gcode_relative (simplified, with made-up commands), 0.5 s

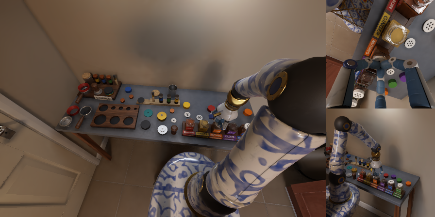R 378 -90 924, 1 0 -100, 100 -1 1, 0, tips 0 -9 132, 8 4 132, -5 3 132. Base. Camera 11 160 1519, 58 7 -81, 11 -99 0

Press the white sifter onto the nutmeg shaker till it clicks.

G91 G1 X1.2 Y-0.3 Z-8.2 A-0.1 B-0.2 C0.0 S0.0
M100 (thumb) 0.0 1.6 0.3
M100 (index) 3.3 0.9 0.4
M100 (middle) -2.1 1.3 -0.1
